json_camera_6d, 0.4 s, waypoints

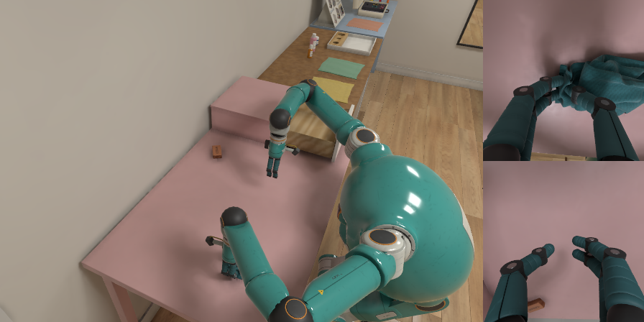R 128 38 1298, -2 77 63, -33 59 -73, 27, tips 0 -23 146, 12 21 147, -12 21 146. L -28 338 1050, -3 77 64, 32 -60 73, 0, tips 0 9 145, 12 -7 146, -12 -7 146. Base. Camera 949, 2 -77 -64
{"right": {"position": [0.128, 0.038, 1.298], "rotation": [0.942, 0.224, -0.249, -0.334, 0.592, -0.734], "gripper": 0.027, "thumb": [0.000, -0.023, 0.146], "index": [0.012, 0.021, 0.147], "middle": [-0.012, 0.021, 0.146]}, "left": {"position": [-0.028, 0.338, 1.050], "rotation": [-0.946, -0.230, 0.227, 0.321, -0.597, 0.735], "gripper": 0.000, "thumb": [0.000, 0.009, 0.145], "index": [0.012, -0.007, 0.146], "middle": [-0.012, -0.007, 0.146]}, "base": [0.000, 0.000, 0.000]}

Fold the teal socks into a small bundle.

{"right": {"position": [0.128, 0.038, 1.298], "rotation": [0.942, 0.224, -0.249, -0.334, 0.592, -0.734], "gripper": 0.065, "thumb": [0.000, -0.046, 0.146], "index": [0.012, 0.045, 0.147], "middle": [-0.012, 0.045, 0.147]}, "left": {"position": [-0.021, 0.305, 1.042], "rotation": [-0.946, -0.228, 0.229, 0.322, -0.598, 0.734], "gripper": 0.000, "thumb": [0.000, -0.017, 0.129], "index": [0.012, 0.013, 0.136], "middle": [-0.012, 0.014, 0.136]}, "base": [0.000, 0.000, 0.000]}
